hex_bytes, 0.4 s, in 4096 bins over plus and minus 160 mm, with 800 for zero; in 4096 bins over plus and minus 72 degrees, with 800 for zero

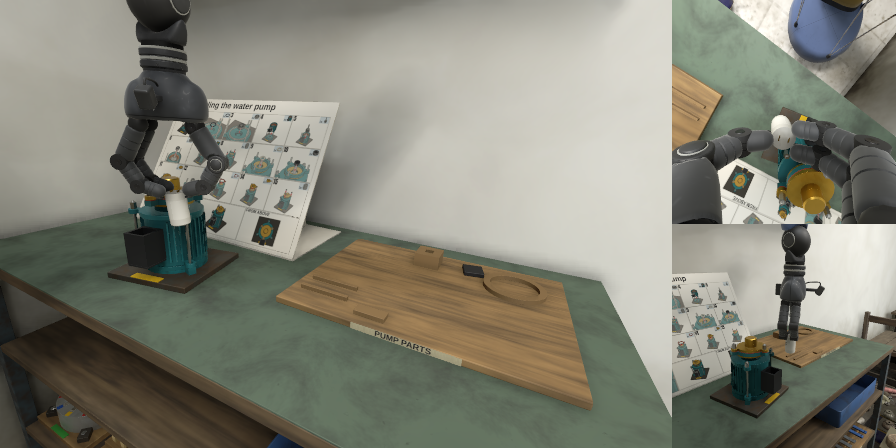R -246 127 514, -3 100 1, -100 -2 -5, 19, tips 0 -24 158, 15 18 160, -15 18 160. Base. Camera 303, 1 30 95, 100 -4 0

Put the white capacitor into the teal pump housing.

6CDB6C8D08027F1815F868007FD8168008008008008008008007FE7FF
